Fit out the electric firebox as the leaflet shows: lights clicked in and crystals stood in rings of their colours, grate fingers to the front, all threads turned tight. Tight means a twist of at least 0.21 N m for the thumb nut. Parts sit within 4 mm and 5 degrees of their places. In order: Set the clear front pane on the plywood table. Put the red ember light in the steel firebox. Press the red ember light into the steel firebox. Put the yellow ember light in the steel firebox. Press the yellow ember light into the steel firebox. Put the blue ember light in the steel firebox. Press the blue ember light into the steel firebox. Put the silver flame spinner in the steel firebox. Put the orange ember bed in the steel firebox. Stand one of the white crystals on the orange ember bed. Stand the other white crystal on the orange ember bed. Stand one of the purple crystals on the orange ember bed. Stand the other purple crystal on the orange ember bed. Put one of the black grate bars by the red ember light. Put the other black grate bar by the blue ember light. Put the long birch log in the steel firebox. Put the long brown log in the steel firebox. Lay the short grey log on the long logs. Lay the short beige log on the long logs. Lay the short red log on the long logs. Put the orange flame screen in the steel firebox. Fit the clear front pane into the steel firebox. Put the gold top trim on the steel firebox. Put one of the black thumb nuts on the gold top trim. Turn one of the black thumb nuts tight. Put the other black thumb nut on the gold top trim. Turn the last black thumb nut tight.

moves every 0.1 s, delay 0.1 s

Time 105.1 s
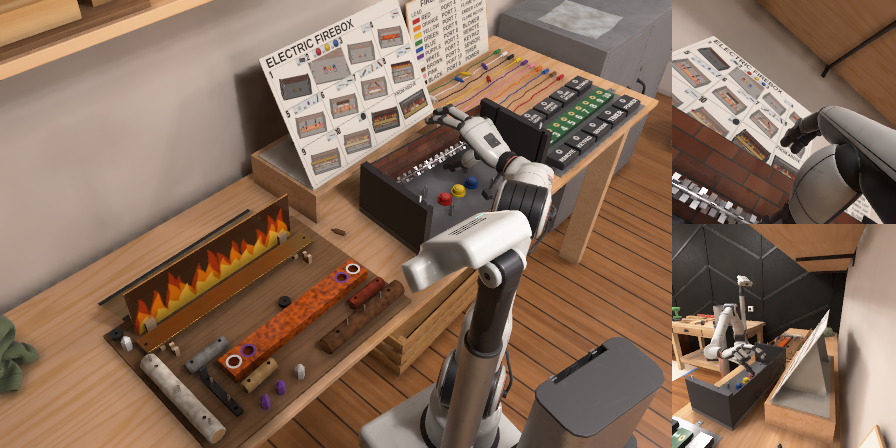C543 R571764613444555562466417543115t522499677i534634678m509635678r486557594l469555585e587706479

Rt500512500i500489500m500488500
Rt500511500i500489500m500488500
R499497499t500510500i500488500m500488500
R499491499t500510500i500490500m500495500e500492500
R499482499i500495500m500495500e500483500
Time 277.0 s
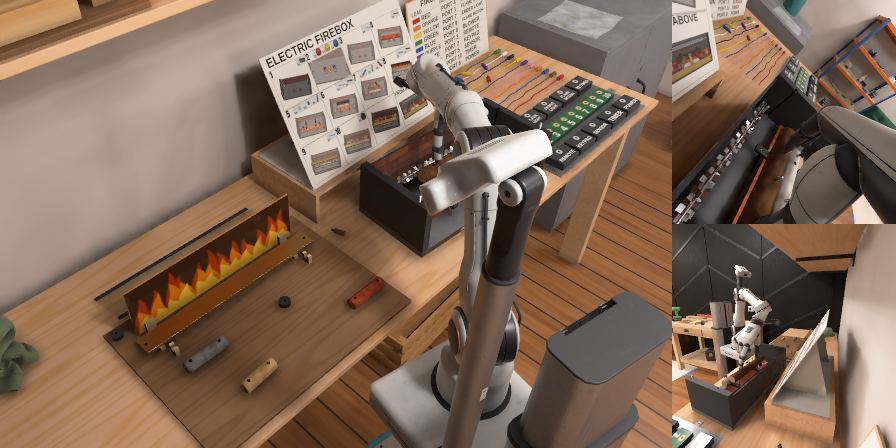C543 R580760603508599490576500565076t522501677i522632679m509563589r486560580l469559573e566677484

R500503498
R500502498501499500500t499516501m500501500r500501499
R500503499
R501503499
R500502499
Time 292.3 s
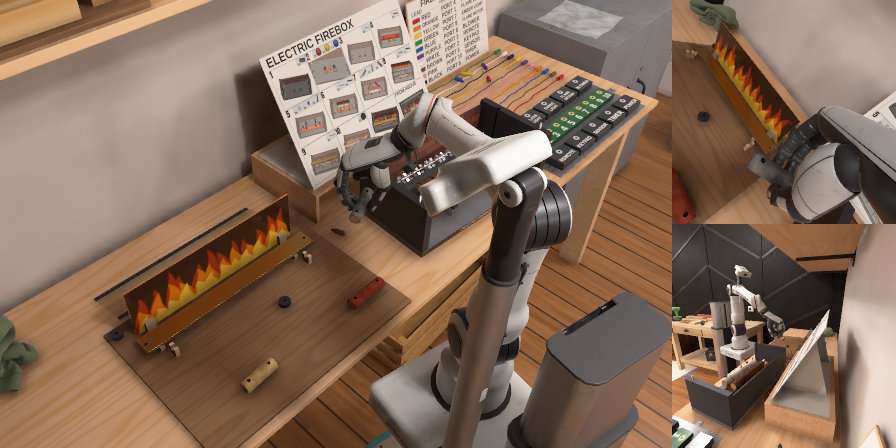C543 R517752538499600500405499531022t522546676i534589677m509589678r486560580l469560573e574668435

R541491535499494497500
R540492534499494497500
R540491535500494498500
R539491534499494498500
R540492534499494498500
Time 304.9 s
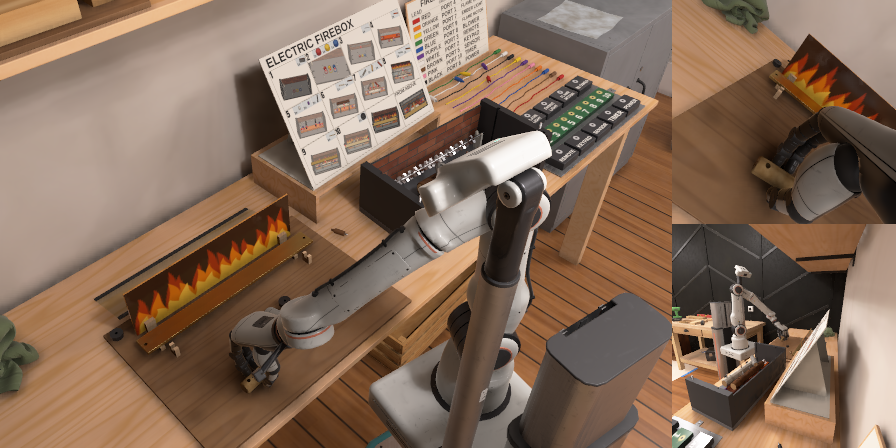C543 R459793447501600499424501565027t521542677i534590679m509591678r486557593l470556585e569668444

Rt500500499i500498500m500495500
Rt501514496i498492497m500494497r500500499l500500498
Rt503528491i497486495m500489495r500500496l501500496
Rt504540485i497481493m499485492
R501498501r500500496l501501496
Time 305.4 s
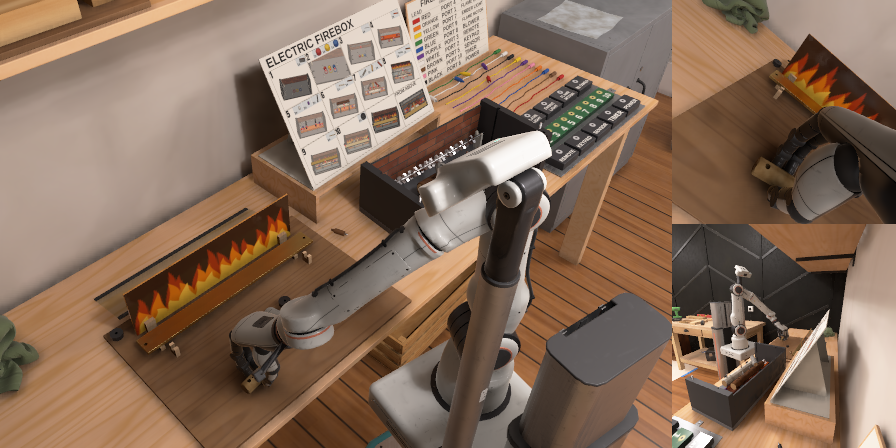C543 R459794447501600499424501565022t521544677i533587678m509588678r486557591l470556582e569668444

R501492501i497481493m499484493r500500496l501501496
R501485501t505537486r500500496
R502477503r500501496l500501497
R504471506499501500500r500501496l500501497
R508465516499504499500
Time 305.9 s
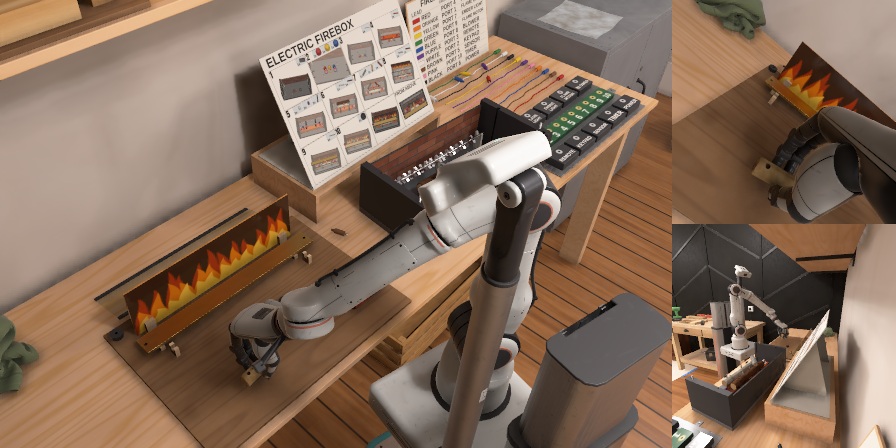C543 R459786447501600499424501565022t521545676i534587678m509588678r486558585l470557577e573668444

R512462527500507499500r499501496l500501497
R517466536500509500500
R520473542500511500500
R522481546501511499500r500502499l500501499
R522486548501512499500
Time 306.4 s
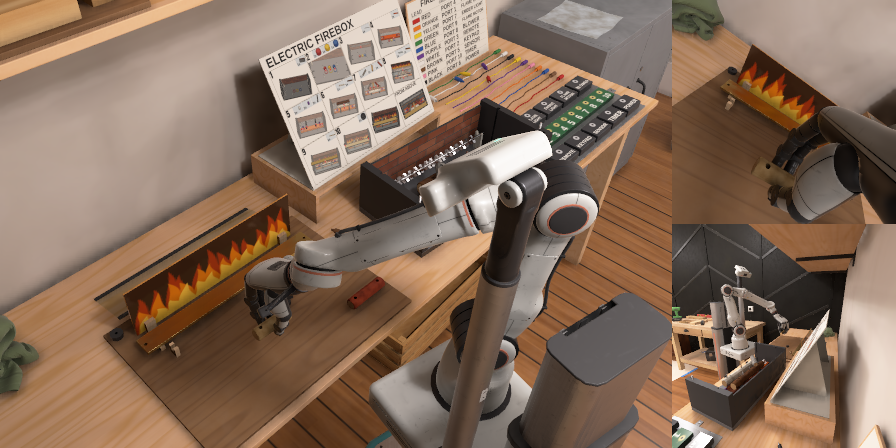C543 R467769465500600497435502576022t521545676i534587678m509588678r486558581l469559573e588670444

R523489549501513499500
R524490549501513499500r499502499
R525491548502512499500
R526491548502513499500
R527490548502513499500
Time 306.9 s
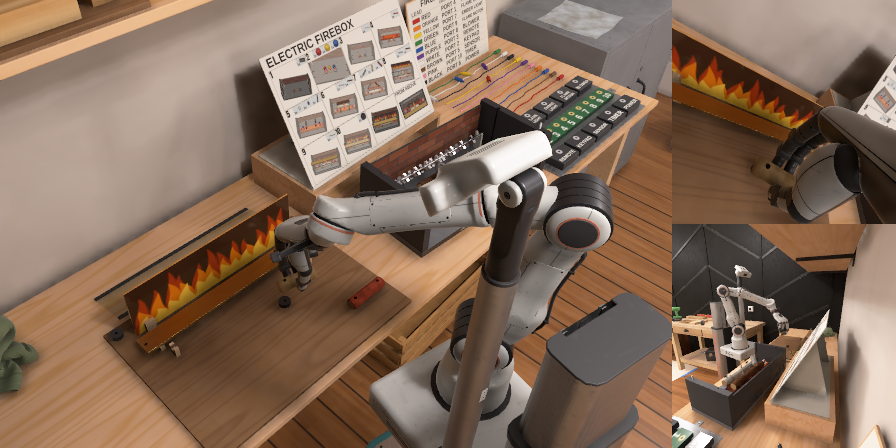C543 R479763491500600497454503589022t521545676i534587678m509588678r485561580l469560573e594671438

R528490547502513499500
R529491545502513499500
R531491545501513499500
R532491544501513499500
R534491543502514499500
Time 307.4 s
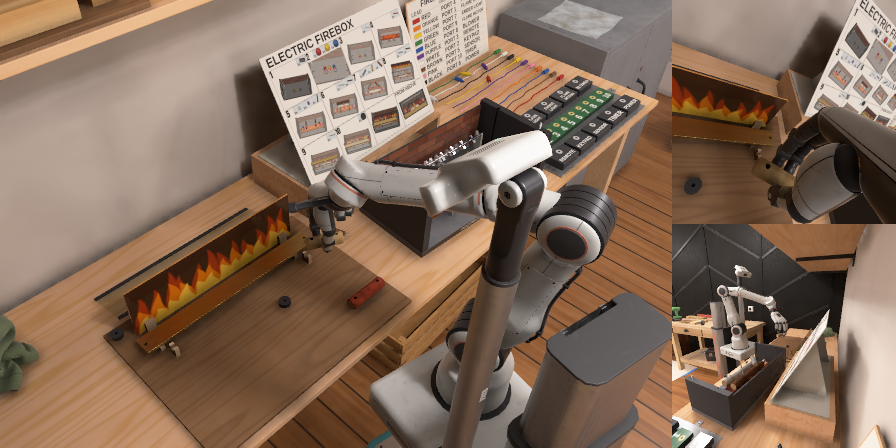C543 R495758515499600496477503597022t521545676i534587678m509588678r485561580l469560573e592671431

R534491542502514499500
R535491541502513499500
R535491541501513499500
R536490542501514499500
R535490541501514498500
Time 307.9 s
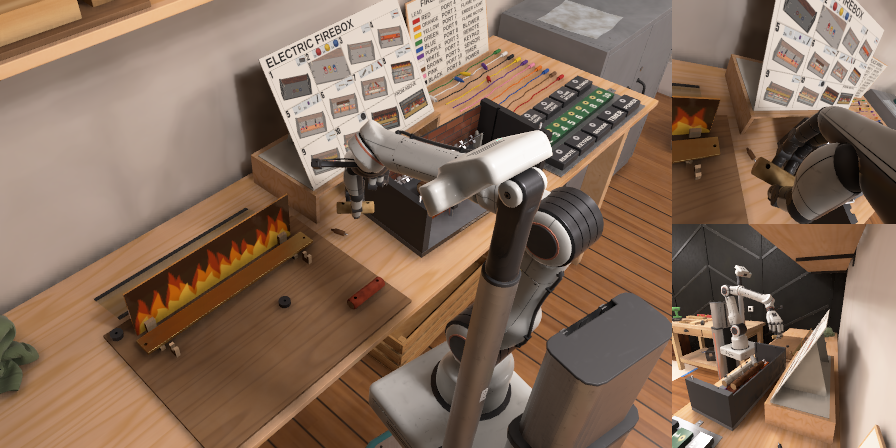C543 R513753538498600496501504600022t521545676i534587678m509588678r485561580l469560573e585670429

R537490540501514498500
R537491539501514498500
R538490538502514499500
R540490537502514499500
R541490536501513498500
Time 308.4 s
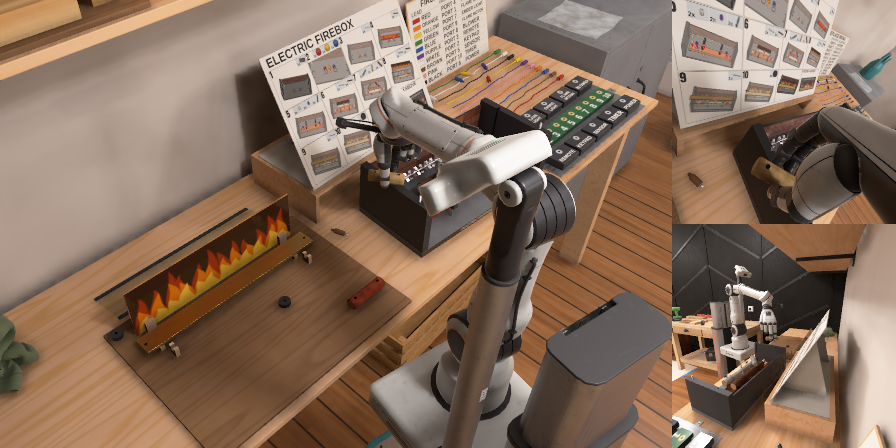C543 R532748559497600497527504596022t521545676i534587678m509588678r485561580l469560573e576668436

R541491535501513498500
R543491534501514499500t506537486
R544490531501514499500
R545490531501514498500
R545492530501513498500
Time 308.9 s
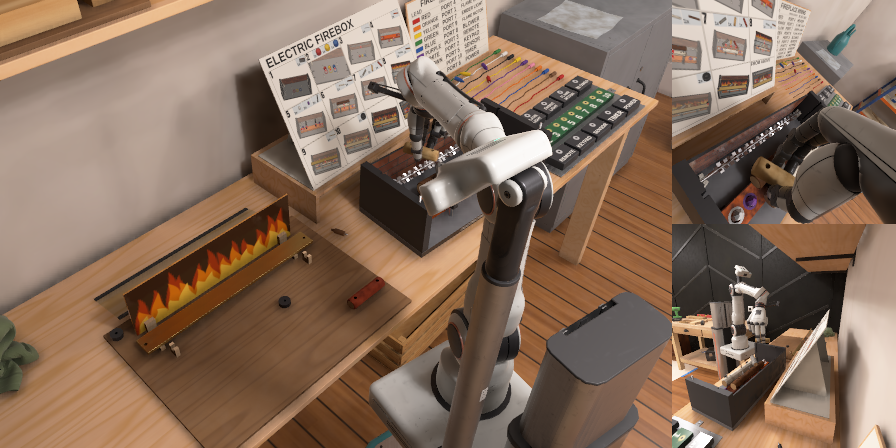C543 R555742578497600497550504586022t521545676i534587678m509588677r485561580l469560573e570668447

R546495530501514499500
R545503528501514499500
R543512527501513498500
R536524522500510498500
R527533517501508499500
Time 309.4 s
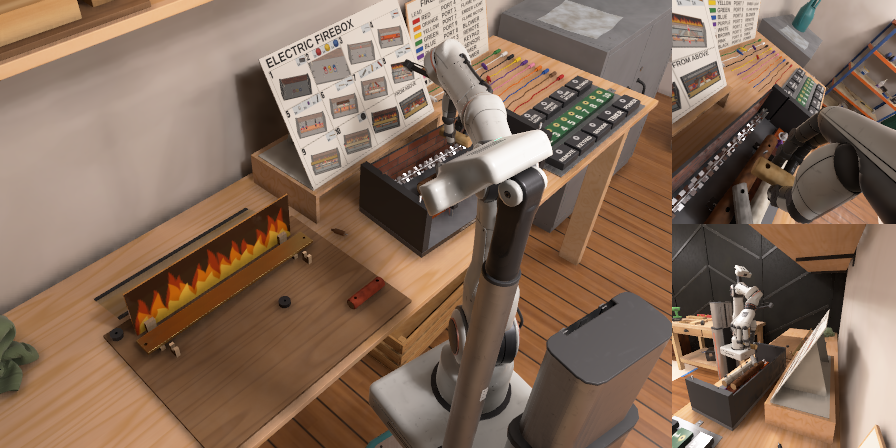C543 R579744594497600497570504572022t521545676i534587678m509588677r485561580l469560573e569670464

R517534510501505499500
R508530504
R502524500501501499500
R501521499
R500512499
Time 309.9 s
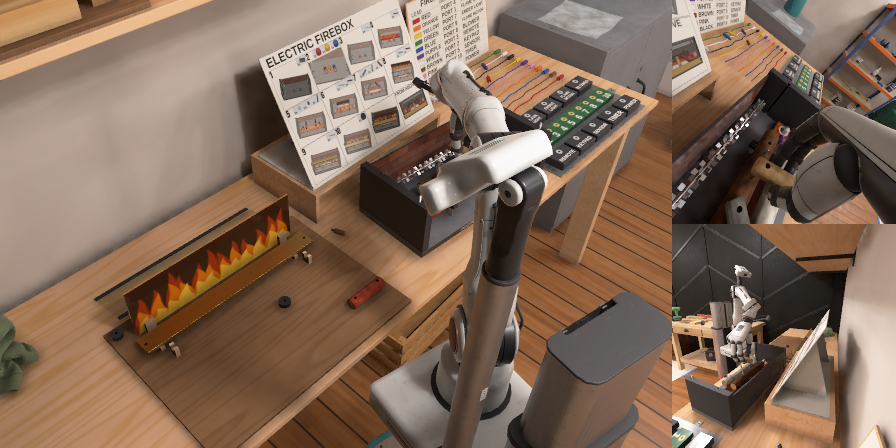C543 R585760597497600497574504567022t521545676i534587678m509588677r485561580l469560573e570672472

hold
R500499499
hold
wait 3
R500499498
hold
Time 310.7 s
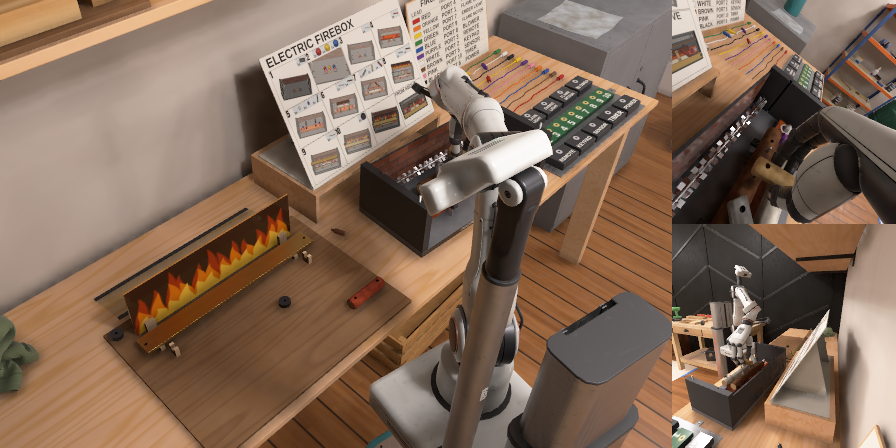C543 R585762597498600498574503567022t521545676i534587678m509588677r485561580l469560573e570673473

hold
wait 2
R500500499501501500500
R500502499502503499500
R500503499502504499500
R500504498501503499500
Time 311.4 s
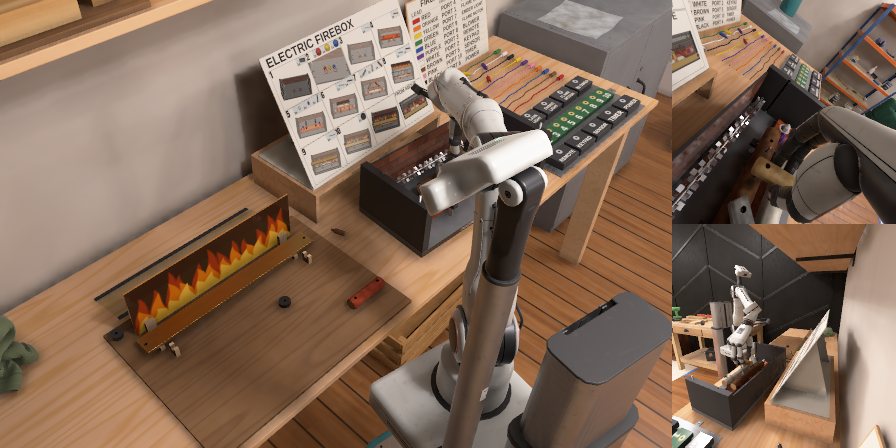C543 R585763597498600500576502565022t521545676i534587678m509588677r485561580l469560573e570672472

R500504498
R500503499
R500503500
R500503499
R500503499
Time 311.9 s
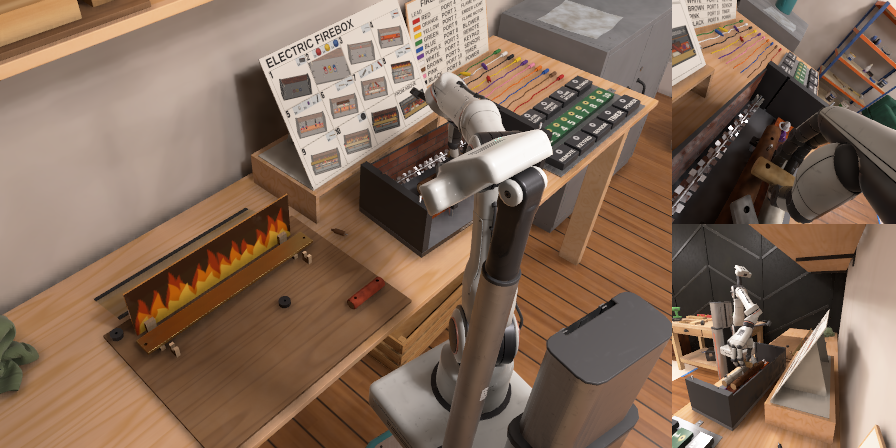C543 R585766597499600500577501564022t521545676i534587678m509588677r485561580l469560573e569673473

R500504499
R500505499
R500504499
R500504499
R500504499
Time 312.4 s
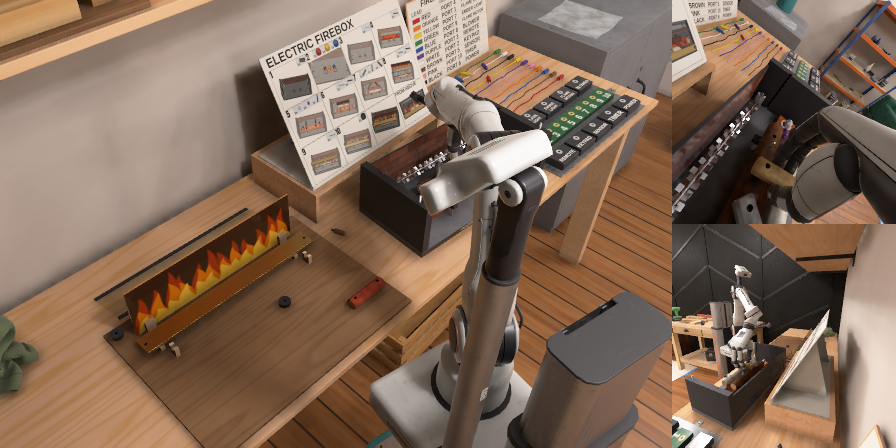C543 R585768597499600500577501564022t521545676i534587678m509588677r485561580l469560573e569673474

R500504499
hold
R501501499
R501501499
hold
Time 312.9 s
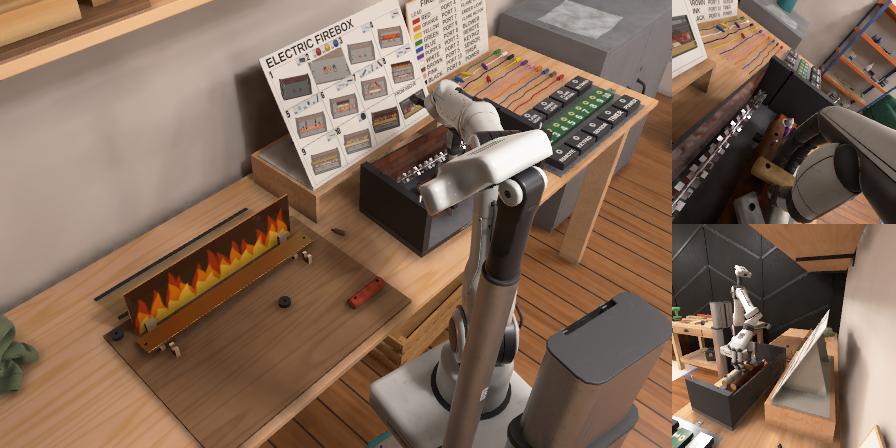C543 R585770597499600500577501564022t521545676i534587678m509588677r485561580l469560573e569673474

hold
Rt505528491i498486496m499487495
Rt502510498i499495499m500496499
Rt500499500i500501500m500501500
Ri500501500m500501500
Rt500499500i500502500m500502500
